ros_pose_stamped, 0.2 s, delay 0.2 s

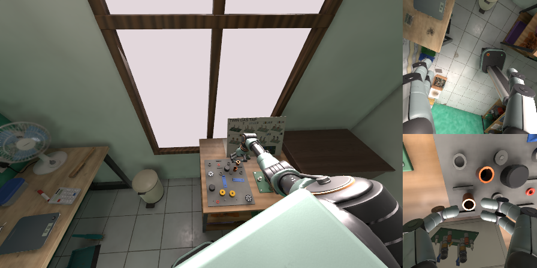R 480 -496 46, 3 7 -100, 42 91 7, 33, tips 0 -26 129, 12 25 131, -12 25 130. L 389 452 521, 1 -1 -100, 0 -100 1, 126, tips 0 75 145, 12 -74 147, -12 -74 147. Base. Head -26 46. Camera 126 -35 862, 63 -30 -72, -43 -90 0
right_pose: {position: {x: 0.4805, y: -0.4959, z: 0.0460}, orientation: {x: 0.215, y: 0.976, z: 0.035, w: 0.006}}
right_gripper: {position: 0.0334}
right_thumb: {thumb_x: 0.0000, thumb_y: -0.0259, thumb_z: 0.1292}
right_index: {index_x: 0.0115, index_y: 0.0246, index_z: 0.1307}
right_middle: {middle_x: -0.0115, middle_y: 0.0248, middle_z: 0.1303}
left_pose: {position: {x: 0.3891, y: 0.4523, z: 0.5213}, orientation: {x: 1.000, y: 0.000, z: 0.006, w: 0.004}}
left_gripper: {position: 0.1261}
left_thumb: {thumb_x: 0.0000, thumb_y: 0.0751, thumb_z: 0.1454}
left_index: {index_x: 0.0115, index_y: -0.0741, index_z: 0.1465}
left_middle: {middle_x: -0.0115, middle_y: -0.0741, middle_z: 0.1465}
base: {forward: 0.0000, left: 0.0000, turn_left: 0.000}
head: {pan: -0.449, tilt: 0.801}

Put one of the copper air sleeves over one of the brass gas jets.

right_pose: {position: {x: 0.4791, y: -0.4962, z: 0.0290}, orientation: {x: 0.215, y: 0.976, z: 0.035, w: 0.007}}
right_thumb: {thumb_x: 0.0000, thumb_y: -0.0258, thumb_z: 0.1292}
right_index: {index_x: 0.0115, index_y: 0.0247, index_z: 0.1306}
right_middle: {middle_x: -0.0115, middle_y: 0.0248, middle_z: 0.1302}
left_pose: {position: {x: 0.3893, y: 0.4524, z: 0.5215}, orientation: {x: 1.000, y: 0.000, z: 0.007, w: 0.004}}
base: {forward: -0.0001, left: -0.0001, turn_left: 0.000}
